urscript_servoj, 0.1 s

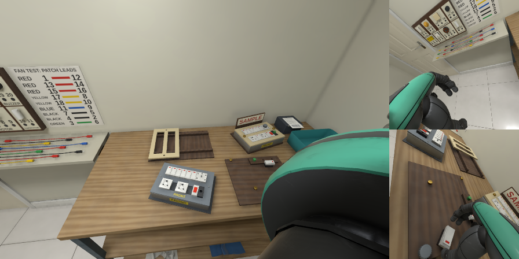R joints 4 101 -85 70 34 52 45, 161 -653 62, -1 2 -100, 93 37 0, 56, tips 15 11 124, 24 82 125, 6 82 125, -10 40 66, -22 39 59. L joints 50 107 -44 102 103 -56 0, 424 520 378, 0 -1 -100, -100 0 0, 55, tips 15 -12 124, 24 -81 126, 6 -82 125, -10 -40 66, -21 -39 60. Torso joints 412. Base. Head -35 37. Camera 93 -50 636, 64 -46 -61, -58 -82 1
servoj([0.0709, 1.7671, -1.4805, 1.2158, 0.5992, 0.9048, 0.7785]) # right
rq_move(107) # right
set_thumb([0.015, 0.011, 0.124]) # right
set_index([0.024, 0.082, 0.125]) # right
set_middle([0.006, 0.082, 0.125]) # right
set_ring([-0.010, 0.040, 0.066]) # right
set_little([-0.022, 0.039, 0.059]) # right
servoj([0.8713, 1.8716, -0.7731, 1.7825, 1.7890, -0.9834, 0.0014]) # left
rq_move(110) # left
set_thumb([0.015, -0.012, 0.124]) # left
set_index([0.024, -0.081, 0.126]) # left
set_middle([0.006, -0.082, 0.125]) # left
set_ring([-0.010, -0.040, 0.066]) # left
set_little([-0.021, -0.039, 0.060]) # left
set_torso([0.412])
set_base([0.000, 0.000, 0.0000])
set_head([-0.6170, 0.6407])

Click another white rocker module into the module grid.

servoj([0.0684, 1.7392, -1.4768, 1.1869, 0.5958, 0.9057, 0.7796]) # right
rq_move(105) # right
set_thumb([0.015, 0.012, 0.124]) # right
set_little([-0.021, 0.039, 0.059]) # right
rq_move(109) # left
set_thumb([0.015, -0.011, 0.124]) # left
